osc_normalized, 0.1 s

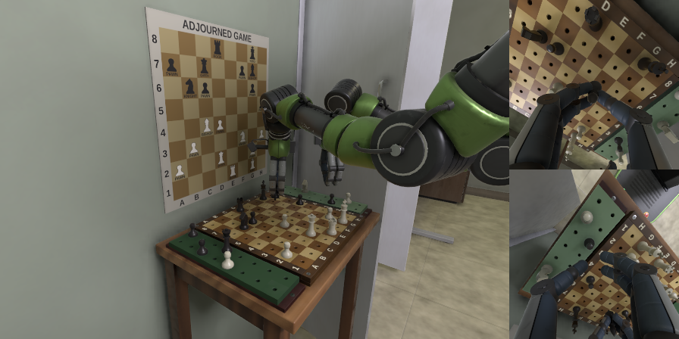R 525 -188 77, -7 6 -100, -68 72 10, 17, tips 0 -18 146, 12 17 147, -12 17 147. L 622 -59 65, -4 11 -99, 46 -88 -12, 3, tips 0 11 145, 12 -11 147, -12 -9 146. Base. Camera 263 560 327, 55 -79 -28, -82 -57 0

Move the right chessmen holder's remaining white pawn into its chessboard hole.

[-0.045, -0.048, -0.031, 0.002, 0.002, -0.017, 0.73, 0.000, 0.000, 0.000, 0.000, 0.000, 0.000, 0.000, 0.000, 0.000, 0.046, -0.058, -0.029, 0.000, 0.000, 0.000, 0.97, 0.000, 0.000, 0.000, 0.000, 0.000, 0.000, 0.000, 0.000, 0.000, 0.000, 0.000, 0.000]
